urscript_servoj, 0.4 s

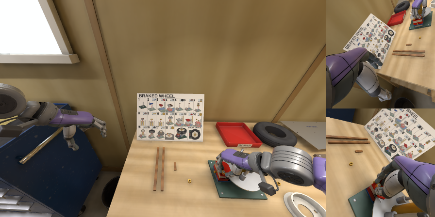R joints 82 82 -86 128 55 -38 26, 400 -246 914, 0 0 -100, 85 52 0, 10, tips 15 34 124, 25 57 126, 5 61 125, -10 42 56. L joints 63 81 -32 121 95 -66 -10, 422 270 1068, 0 0 -100, -70 71 0, 75, tips 15 -2 125, 24 -92 126, 7 -92 126, -10 -40 66. Torso joints 466. Base. Head 1 33. Camera 159 2 1374, 84 2 -54, 2 -100 0
servoj([1.4399, 1.4392, -1.4953, 2.2293, 0.9668, -0.6663, 0.4555]) # right
rq_move(228) # right
set_thumb([0.015, 0.034, 0.124]) # right
set_index([0.025, 0.057, 0.126]) # right
set_middle([0.005, 0.061, 0.125]) # right
set_ring([-0.010, 0.042, 0.056]) # right
servoj([1.1053, 1.4117, -0.5537, 2.1089, 1.6636, -1.1444, -0.1704]) # left
rq_move(57) # left
set_thumb([0.015, -0.002, 0.125]) # left
set_index([0.024, -0.092, 0.126]) # left
set_middle([0.007, -0.092, 0.126]) # left
set_ring([-0.010, -0.040, 0.066]) # left
set_torso([0.466])
set_base([0.000, 0.000, 0.0000])
set_head([0.0200, 0.5728])

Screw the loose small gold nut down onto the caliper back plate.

servoj([1.4883, 1.3741, -1.4735, 1.9940, 1.7571, -0.7404, -0.7133]) # right
rq_move(217) # right
set_thumb([0.015, 0.032, 0.124]) # right
set_index([0.024, 0.062, 0.124]) # right
rq_move(58) # left
set_middle([0.006, -0.092, 0.126]) # left
set_ring([-0.010, -0.040, 0.065]) # left
set_base([0.000, 0.000, -0.0004])
set_head([0.0220, 0.5703])
